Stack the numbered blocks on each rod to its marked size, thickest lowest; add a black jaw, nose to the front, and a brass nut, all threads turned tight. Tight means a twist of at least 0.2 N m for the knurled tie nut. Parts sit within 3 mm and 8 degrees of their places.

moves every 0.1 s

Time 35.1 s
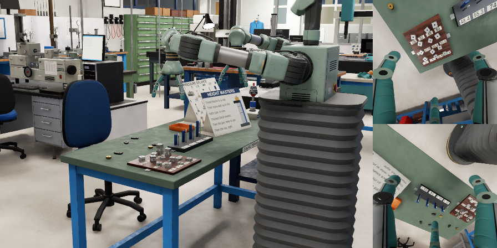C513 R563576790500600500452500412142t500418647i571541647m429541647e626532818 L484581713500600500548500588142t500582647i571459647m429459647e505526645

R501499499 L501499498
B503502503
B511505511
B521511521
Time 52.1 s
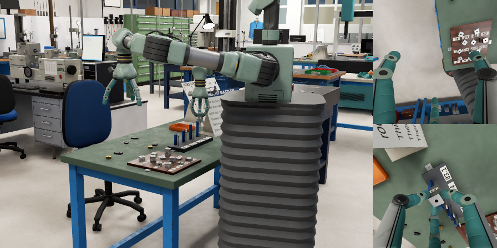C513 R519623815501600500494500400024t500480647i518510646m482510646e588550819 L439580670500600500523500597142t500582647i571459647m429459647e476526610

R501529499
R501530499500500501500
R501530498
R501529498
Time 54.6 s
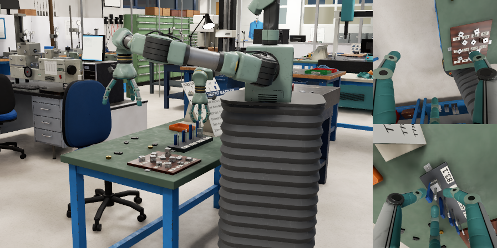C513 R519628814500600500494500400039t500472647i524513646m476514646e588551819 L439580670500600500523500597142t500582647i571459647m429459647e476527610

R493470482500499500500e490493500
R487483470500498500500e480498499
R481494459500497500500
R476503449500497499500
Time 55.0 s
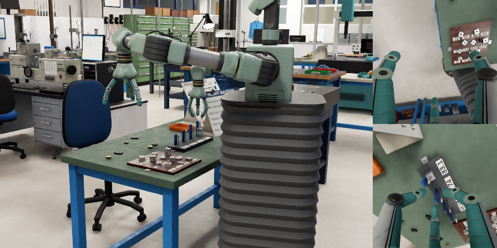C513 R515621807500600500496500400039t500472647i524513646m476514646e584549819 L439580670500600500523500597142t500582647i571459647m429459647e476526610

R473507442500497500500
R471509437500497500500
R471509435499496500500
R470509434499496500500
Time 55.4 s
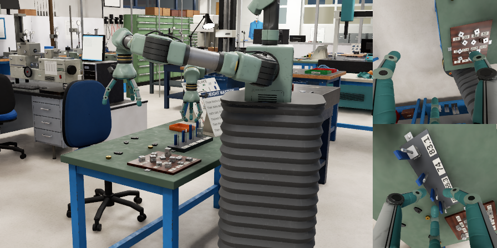C513 R507624791500600501499501400039t500472647i524513646m476514646e569553817 L439581670500600500523500597142t500582647i571459647m429459647e476526610

R470509434500496500500
R470510434500497500500
R470510434500497500500e440513471
R470509435500497501500
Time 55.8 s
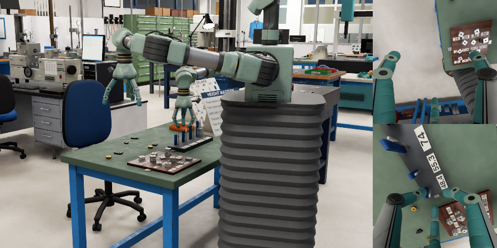C513 R496628768501600500503500400039t500472647i524513646m476514646e551557810 L439580670500600500523500597142t500582647i571459647m429459647e476526610

R470509435500496501500
R471509435500496501500
R471510436500496500500
R473509440500497500500
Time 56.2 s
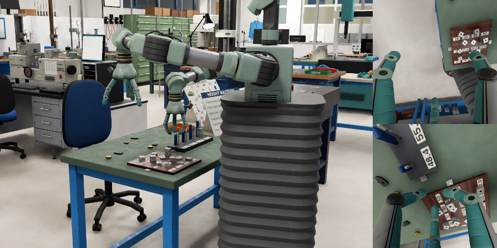C513 R486631747500600500508500400039t500472647i524513646m476514646e533561798 L439580670500600500523500597142t500582647i571459647m429459647e476526610

R476508446500497500500
R480508454
R484509463499498501500
R489510474
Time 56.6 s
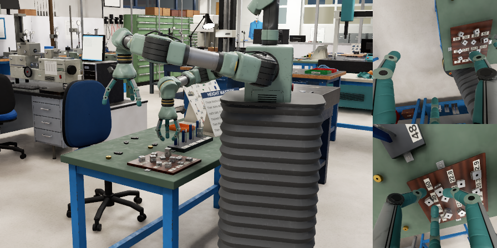C513 R478634731500600500510500401039t500472647i524513646m476514646e522565786 L438581670500600500523500597142t500582647i571459647m429459647e476526610

R494510485
R498507492500499500500
R500504497
hold
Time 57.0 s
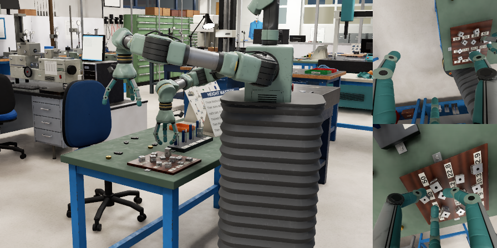C513 R476637728500600500511500401039t500472647i524513646m476514646e519567782 L439581670500600500523500597142t500582647i571459647m429459647e476526610

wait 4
R501499501
hold
R501499501
hold
hold
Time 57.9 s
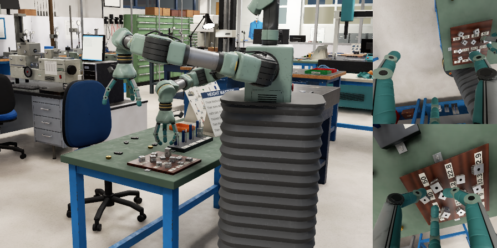C513 R476637728500600500512500401039t500472647i524513646m476514646e519567782 L439581670500600500523500597142t500582647i571459647m429459647e476526610

R504504502500499500500
R507511504500497500500
R508517504
R506520503
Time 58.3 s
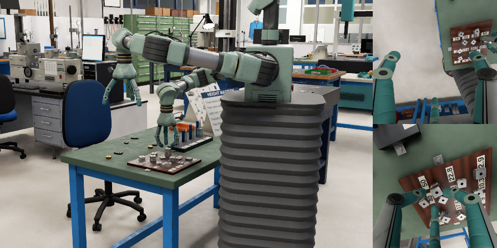C513 R477640729500600500514500401039t500472647i524513646m476514646e521569783 L439581670500600500523500597142t500582647i571459647m429459647e476526610

R504520501
R502517500
R501511499
hold
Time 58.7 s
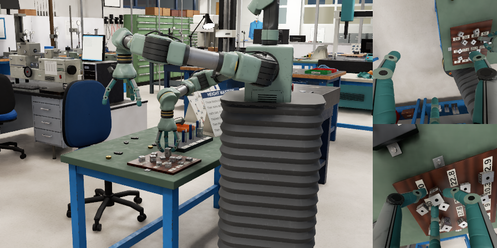C513 R478646729501600500514500401039t500472647i524513646m476514646e522572783 L439581670500600500523500597142t500582647i571459647m429459647e476526610

R501501500
Rt500505500i497498500m503498500
Rt500506500i496498500m504498500
Rt500506500i496498500
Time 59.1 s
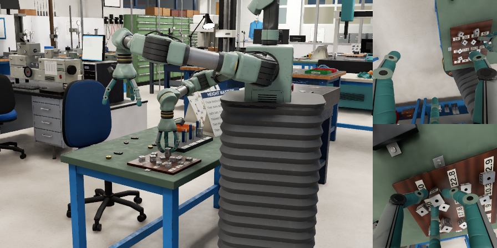C513 R478647729500600500514500401033t500476647i522512646m478513646e522573782 L439581670500600500523500597142t500582647i571459647m429459647e476526610

Rt500506500i496498500m504498500
Rt500506500i496498500m504498500
Rt500506500i499500500
Rt500503499i497498499m502498499
